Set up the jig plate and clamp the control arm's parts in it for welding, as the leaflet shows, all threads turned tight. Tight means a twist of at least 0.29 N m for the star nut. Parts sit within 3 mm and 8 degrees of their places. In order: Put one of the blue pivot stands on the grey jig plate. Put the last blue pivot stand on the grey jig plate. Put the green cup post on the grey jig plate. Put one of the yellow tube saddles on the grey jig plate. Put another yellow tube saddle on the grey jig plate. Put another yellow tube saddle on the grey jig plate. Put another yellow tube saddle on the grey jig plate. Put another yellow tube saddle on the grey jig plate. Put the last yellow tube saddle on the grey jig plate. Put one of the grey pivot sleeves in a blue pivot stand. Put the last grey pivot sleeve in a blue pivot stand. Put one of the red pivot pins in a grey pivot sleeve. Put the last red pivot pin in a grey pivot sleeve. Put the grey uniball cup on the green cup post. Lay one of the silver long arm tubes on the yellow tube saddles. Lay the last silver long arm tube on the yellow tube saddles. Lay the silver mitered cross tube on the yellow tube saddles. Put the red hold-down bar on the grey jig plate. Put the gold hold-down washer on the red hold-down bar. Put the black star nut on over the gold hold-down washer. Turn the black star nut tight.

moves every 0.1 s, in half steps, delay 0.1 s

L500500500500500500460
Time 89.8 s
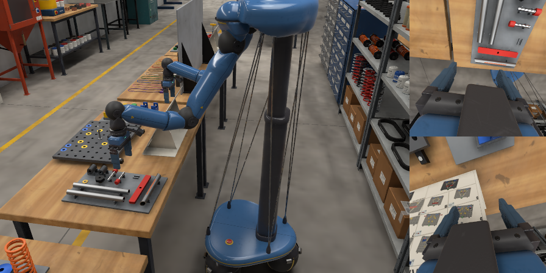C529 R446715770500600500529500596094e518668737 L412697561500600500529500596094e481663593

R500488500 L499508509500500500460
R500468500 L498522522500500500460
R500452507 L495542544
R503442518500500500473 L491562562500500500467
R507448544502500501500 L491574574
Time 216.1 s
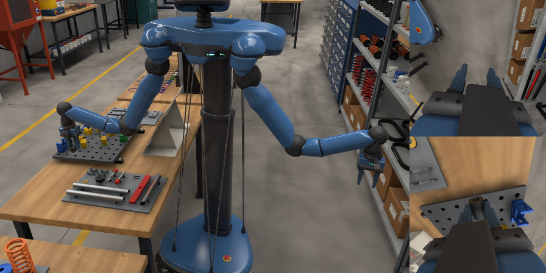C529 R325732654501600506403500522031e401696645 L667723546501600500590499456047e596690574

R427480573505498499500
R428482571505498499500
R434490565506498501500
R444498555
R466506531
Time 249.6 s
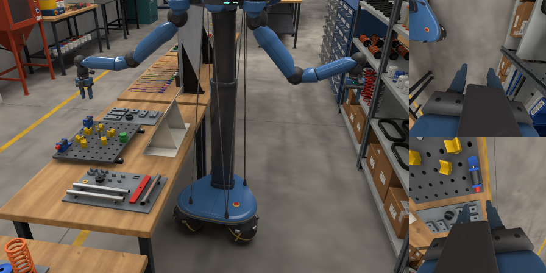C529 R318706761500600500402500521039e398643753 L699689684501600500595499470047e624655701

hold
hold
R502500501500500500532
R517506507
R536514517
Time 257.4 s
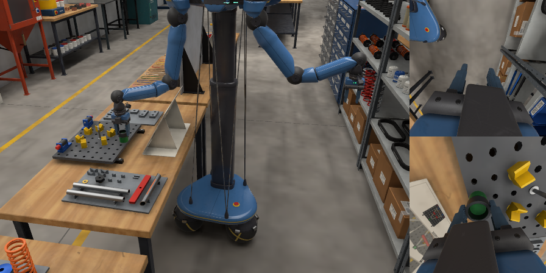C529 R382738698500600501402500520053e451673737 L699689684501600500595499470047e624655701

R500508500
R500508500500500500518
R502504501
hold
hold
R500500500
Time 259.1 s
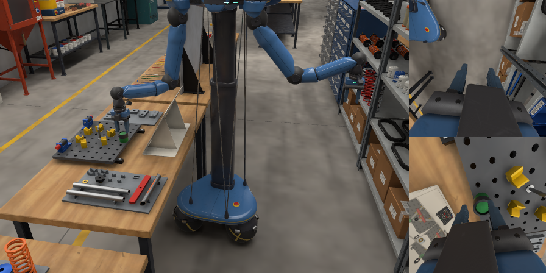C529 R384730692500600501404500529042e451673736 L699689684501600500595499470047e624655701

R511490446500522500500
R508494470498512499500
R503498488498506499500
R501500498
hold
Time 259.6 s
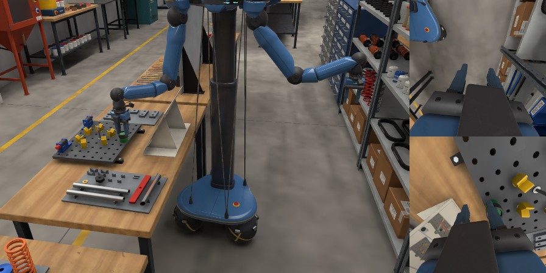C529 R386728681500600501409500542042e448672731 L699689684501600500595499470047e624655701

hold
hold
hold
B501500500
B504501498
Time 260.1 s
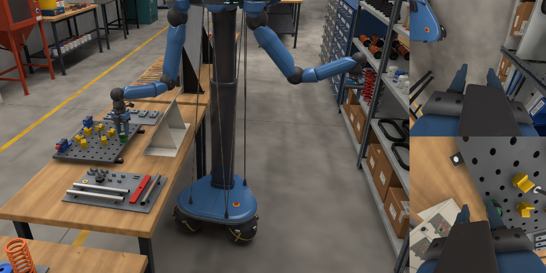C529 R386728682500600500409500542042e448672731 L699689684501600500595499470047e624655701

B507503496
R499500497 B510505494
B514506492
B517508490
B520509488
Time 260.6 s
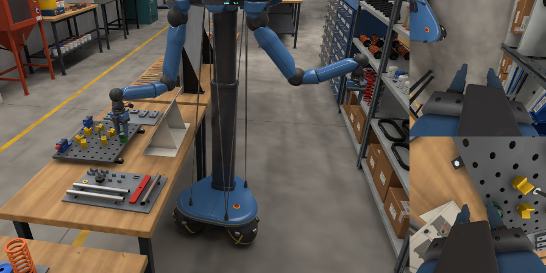C529 R385728679500600500410500544042e449672728 L698689675501600500595499468047e624655694

B524510486
B527511485
B529513483
B532514482
B534515480
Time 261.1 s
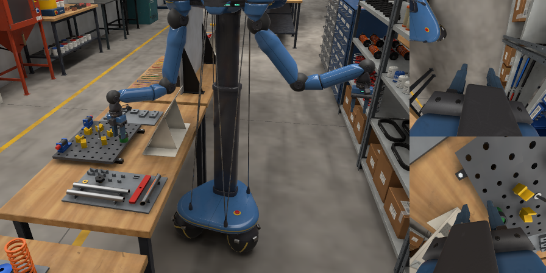C529 R383728672500600500413500549042e449672717 L695689649501600500593498462047e622655674

B536515479
B538516478
B540517477
B541517476
B542518476
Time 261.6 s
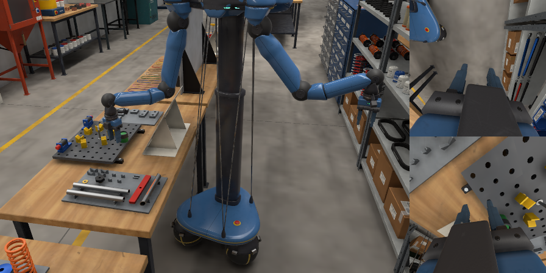C529 R379728661500600500417500556042e448672701 L688689612501600500589499454047e617655644

B543518476
B544518475
B544518474
B544519474
B543518475
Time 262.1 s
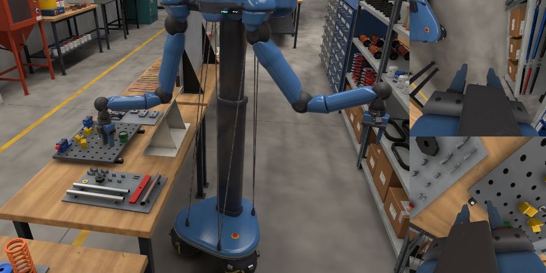C529 R373728649500600500423500564042e446672683 L675689571501600500584499446047e608655610

B542518476
B541518476
B540517477
B539516478
B537515479
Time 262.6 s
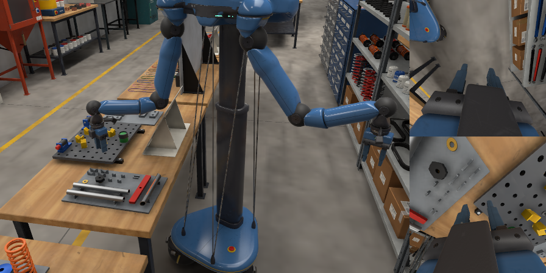C529 R366728639500600500429500571042e442672666 L660689533501600500579499439047e597655578

B535515480
B532514481
B530513482
B527511485
B524510487
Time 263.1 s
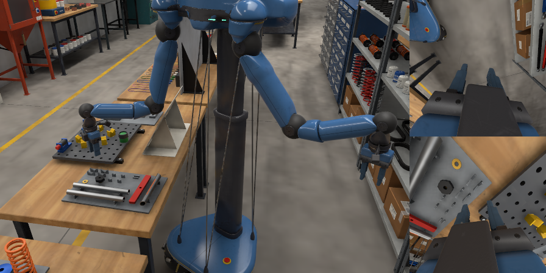C529 R360728631500600500435500576042e437672652 L645689503501600499574499433047e585655552

B521509488
B518508489
B514507491
B510505494
B507503496
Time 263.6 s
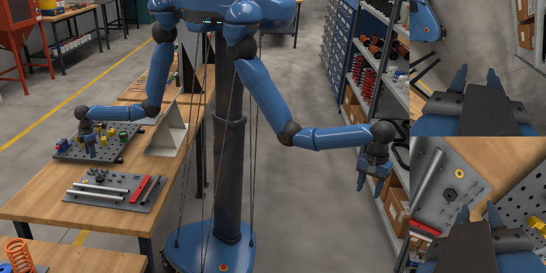C529 R356728627500600500438500578042e434672644 L636689488501600499571499430047e578655538

B504501498
hold
hold
hold
hold
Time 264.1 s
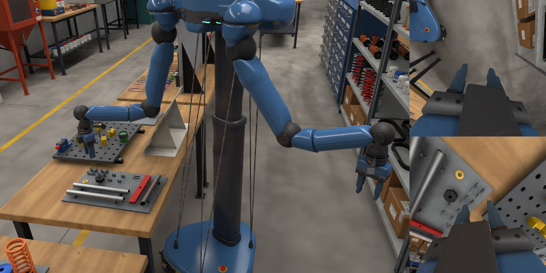C529 R355728626500600500438500579042e434672642 L635689486501600499571499430047e576655535

hold
R513500487500508500500
R526502471500516500500
R544504454500526500500
R556504440500534500500
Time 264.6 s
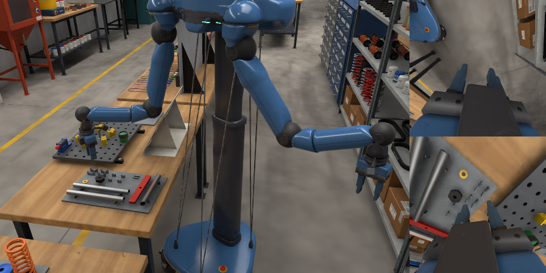C529 R359728622500600500445500584042e436672642 L635689486501600499571499430047e576655535

R564504435500536500500
R563506433500536500500
R563506433498538499500
R563506433498538499500
R563506433498538499500
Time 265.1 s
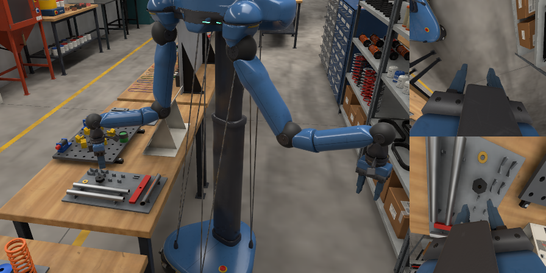C529 R377730604500600501478499598042e446674642 L635689486501600499571499430047e576655535

R561506432497538501500
R563506433498538499500
R565506434498538499500
R557514439500534500500
R547522449500528500500
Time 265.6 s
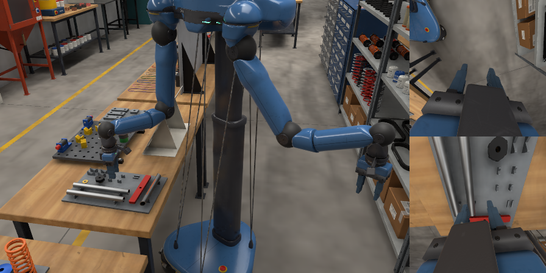C529 R394732586500600501514499599042e451674642 L635689486501600499571499430047e576655535

R527524470498516499500
R509522489498506499500
R501512498498502499500
hold
hold
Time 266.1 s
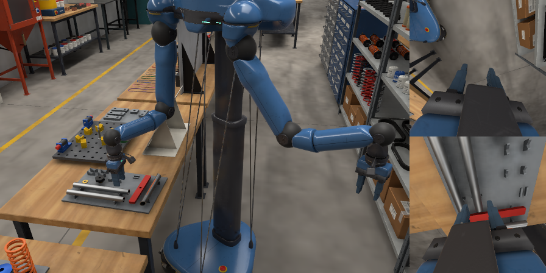C529 R400737580500600500524499597042e451674641 L635689486501600499571499430047e576655535

hold
hold
R483504501
R463510508
R438518514
R419524519
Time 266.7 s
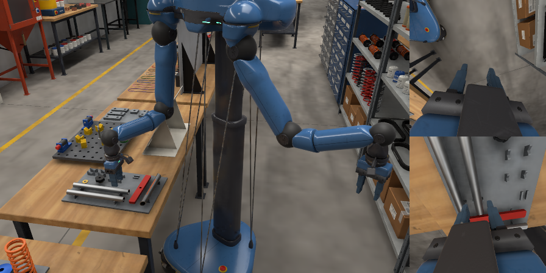C529 R396738581500600500524500597042e449674639 L635689486501600499571499430047e576655535

R414524519
R424524518
R451532513
R475538506
R492532502
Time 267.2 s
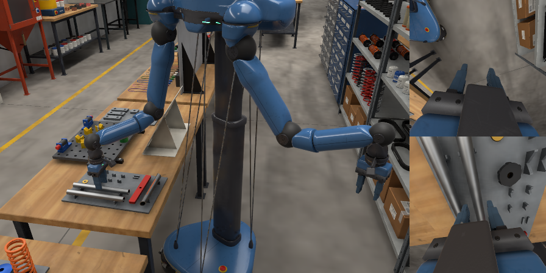C529 R376746585501600500524500597042e438672633 L635689486501600499571499430047e576655535

R500520500
R500508500
R500502500
hold
R500500500500500500472
hold
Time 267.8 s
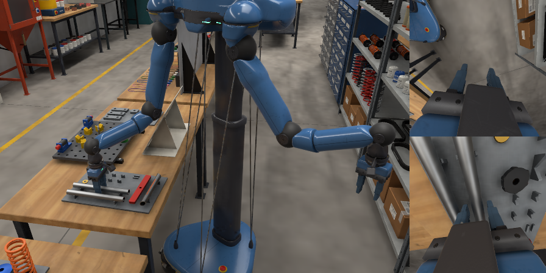C529 R375751585500600500524500597042e436671632 L635689486501600499571499430047e576655535

hold
hold
hold
hold
hold
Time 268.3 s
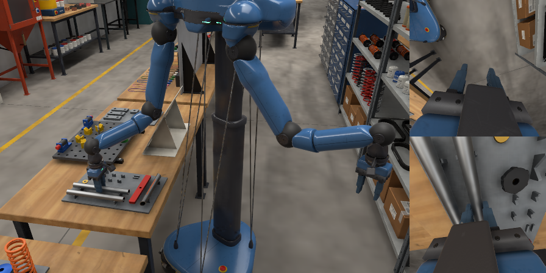C529 R375751585500600500524500597025e436671632 L635689486501600499571499430047e576655535

hold
R499480502
R497460510
R487450539499494502500
R478452573500490500500
R470464594500488500500
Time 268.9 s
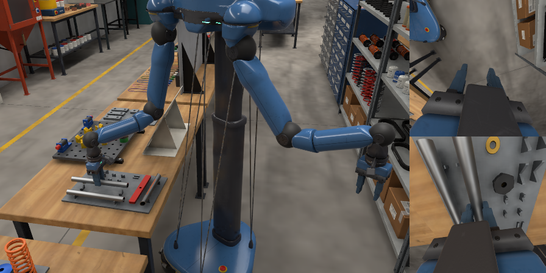C529 R373743591500600500521500598025e438672634 L635689486501600499571499430047e576655535

R465476602500486500500
R463484606502486501500
R465486607502486501500
R465486607502486501500
R465484607502484501500
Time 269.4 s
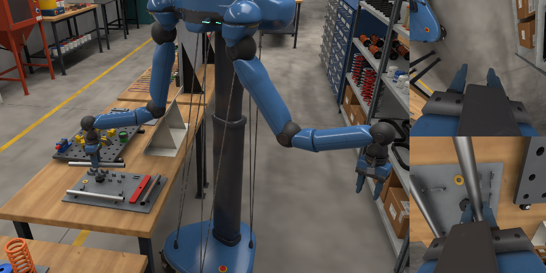C529 R364738620500600499508501600025e440673642 L635689486501600499571499430047e576655535

R463484606502484501500
R465484607501486498500
R465484607501486498500
R462484608502486501500
R462484608502486501500
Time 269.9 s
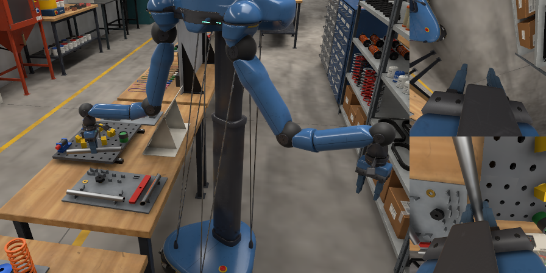C529 R354734649501600499493501600025e434672647 L635689486501600499571499430047e576655535

R463484606502486501500
R465484607502486501500
R466484605502486501500
R465490598502486501500
R471498585502488501500
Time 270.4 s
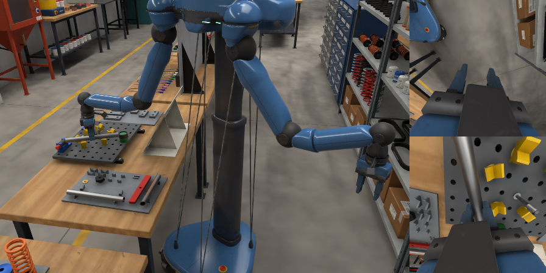C529 R344731678500600500479500598025e422668656 L635689486501600499571499430047e576655535

R483506553500494500500
R491510523500498500500
R497506505
hold
R501496498
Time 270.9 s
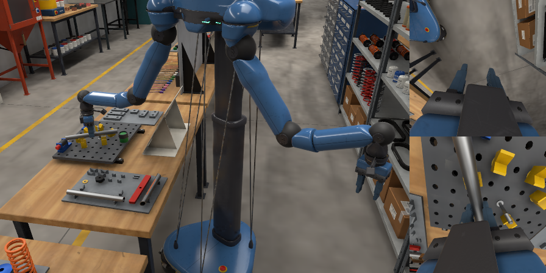C529 R340733688500600500475500597025e415663661 L635689486501600499571498430047e576655535

hold
hold
hold
hold
hold
R500500500
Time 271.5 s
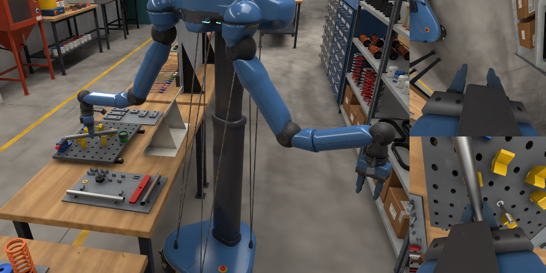C529 R341733688500600500475500597025e415664661 L635689486501600499571498430047e576655535

R500504500
R500506500
R502506501
R502506501
R503506499
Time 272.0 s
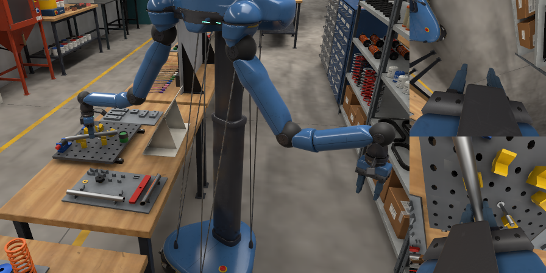C529 R340735688500600500475500597025e415663661 L635689486501600499571499430047e576655535

R503506499
R503506499
R500506500
R500506500
R500506500
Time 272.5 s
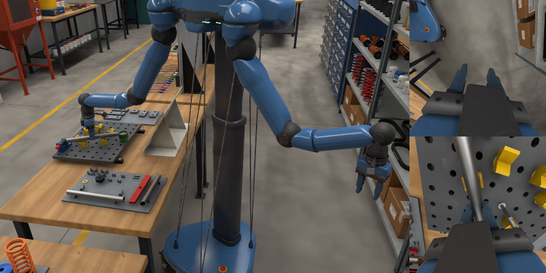C529 R341737688500600500475500597025e415663662 L635689486501600499571499430047e576655535

R500508500
R500506500
R503508499500498500518
hold
R500500500
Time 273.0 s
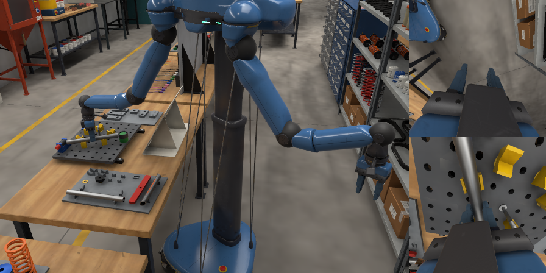C529 R341740688500600500474500597025e414663662 L635689486501600499571499430047e576655535

hold
hold
hold
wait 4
R502500501
hold
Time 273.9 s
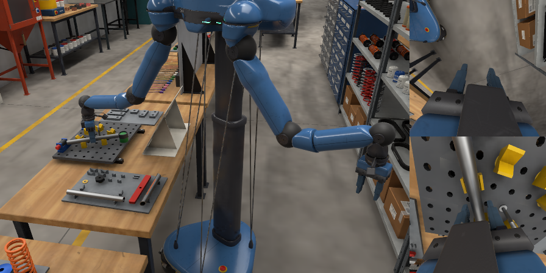C529 R341740688500600500474500597043e414663662 L635689486501600499571499430047e576655535

hold
hold
R500482500
R501464498
R509458480500504500500
R520464458500506500500
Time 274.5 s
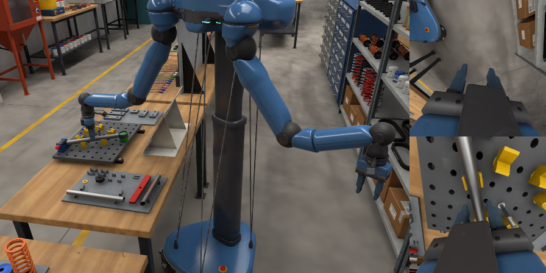C529 R341735687500600500475500597043e415663661 L635689486501600499571499430047e576655535

R531476432500508500500
R540488412500510500500
R545498404500512500500
R545502401500512500500
R544504403498510499500
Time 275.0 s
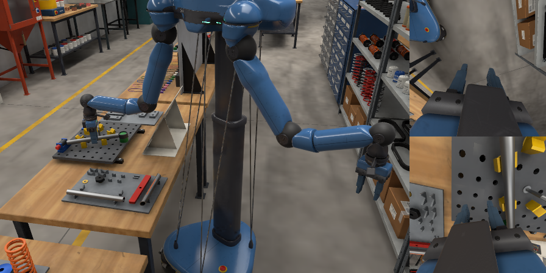C529 R351731666499600501484499599043e429670652 L635689486501600499571499430047e576655535

R544504403498510499500
R544502403498512499500
R545502404498512499500
R546504402498512499500
R545504401498512499500
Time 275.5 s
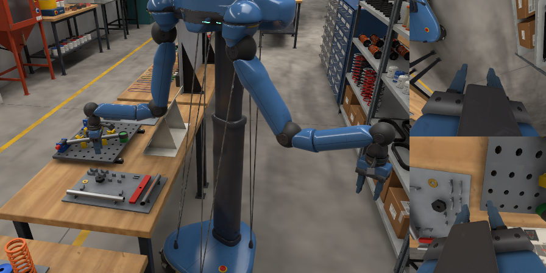C529 R363731639500600500494500600043e442673646 L635689486501600499571498430047e576655535

R544502403500512500500
R544502403500512500500
R544502403498512499500
R544502403498510499500
R542502402498510499500
